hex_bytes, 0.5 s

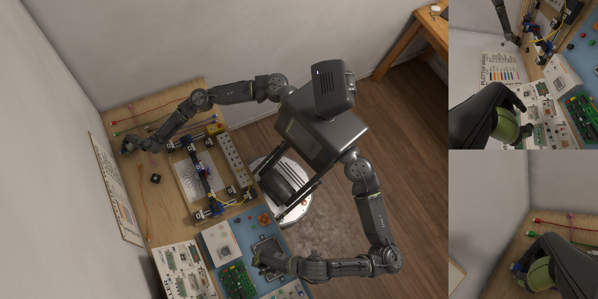R -443 1410 575, -58 76 -29, -44 0 90, 5, tips 17 31 124, 16 58 125, 7 44 72, -9 41 64, -21 39 57. L 157 1178 33, -52 74 -42, 63 0 -78, 12, tips 15 -28 124, 15 -66 126, 7 -43 74, -10 -40 66, -21 -39 60. Base. Camera 1424, 3 92 38, 100 -3 0

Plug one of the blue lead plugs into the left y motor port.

8088037FB800800800FFF8008008008008008008018027CF7FA7FE7CA8008077D7800800800800800800E13800800800800800800800800800800800800800800800800800800
